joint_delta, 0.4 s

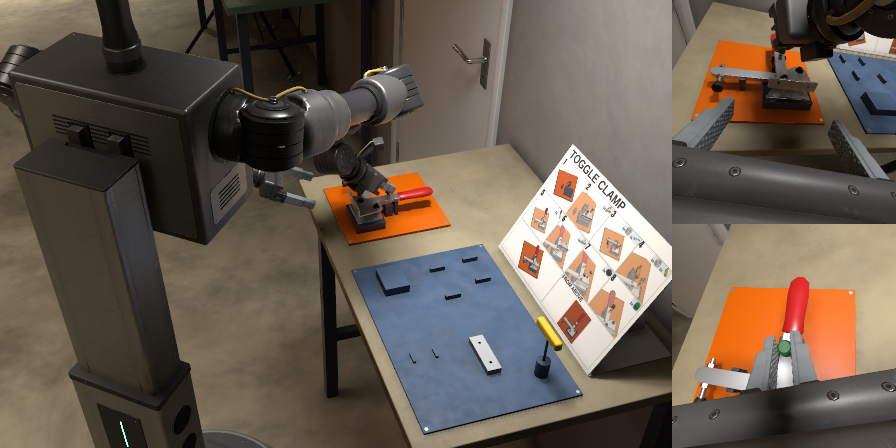R joints 78 16 -124 90 -74 -56 29, 594 -272 951, 63 -40 -67, -54 -84 0, 15. L joints 29 16 -67 93 -13 -22 -144, 489 -106 965, 43 -81 -40, -88 -47 0, 105. Torso joints 912. Camera -900 -823 2086, 71 33 -62, 41 -91 -2

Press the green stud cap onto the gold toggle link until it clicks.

R486498491483532489482492
